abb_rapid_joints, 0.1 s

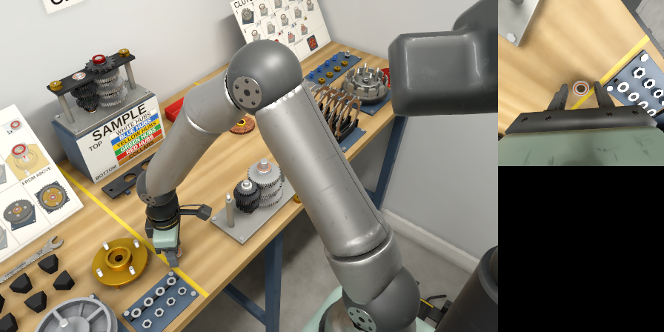R joints 1 32 15 118 -14 32 -21, 479 89 14, 0 0 -100, -71 70 0, 50. Torso joints 547. Base. Camera -32 361 816, 49 -52 -70, -75 -66 -3
MoveAbsJ [1.1,31.5,15.1,117.7,-14.5,32.5,-21.2], vmax, fine, tool0;
g_MoveTo 50.2;
Set_torso [546.5];
Set_base [0.0,0.0,0.0];

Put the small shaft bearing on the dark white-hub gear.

g_MoveTo 21.2;
